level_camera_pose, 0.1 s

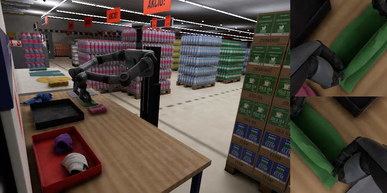R -584 476 1590, 58 72 38, -43 67 -60, 2, tips 18 39 122, 24 58 124, 6 58 124, -13 53 121. L -474 480 1429, 58 71 39, 72 -68 16, 0, tips 17 -40 122, 24 -57 124, 6 -56 123, -13 -53 121. Base. Camera 537, 1 29 96, 100 -4 0
R354619647558572538457567440002t500500500i500500500m500500500r500500500 L381620607558571539572432516000t500500500i500500500m500500500r500500500 B500500500

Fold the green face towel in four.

R352621646560570540458569441000t501511496i499492497m500497498 L380622605560570539570431516000t501491497i499508497m500501500
